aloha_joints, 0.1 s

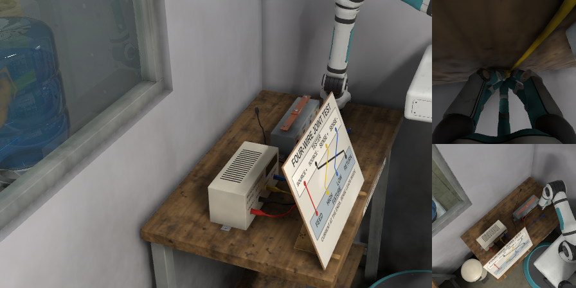R joints 27 70 103 57 -43 -34, 485 -379 20, 15 -71 -68, 54 -52 66, 5, tips 0 -12 146, 19 2 148, 6 7 145, -6 8 145, -9 -4 145. Torso joints 835. Base. Camera -12 1611 1069, 38 -77 -51, -91 -42 -5
[0.477, 1.213, 1.800, 0.992, -0.743, -0.585, 0.03, 0.000, -0.012, 0.146, 0.019, 0.002, 0.148, 0.006, 0.007, 0.145, -0.006, 0.008, 0.145, -0.009, -0.004, 0.145, 0.835, 0.000, 0.000, 0.000]

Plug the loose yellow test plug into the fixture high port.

[0.473, 1.219, 1.796, 0.993, -0.744, -0.583, 0.01, 0.000, 0.004, 0.136, -0.012, 0.004, 0.130, -0.006, -0.008, 0.132, 0.006, -0.008, 0.131, 0.011, 0.003, 0.131, 0.835, 0.000, 0.000, 0.000]
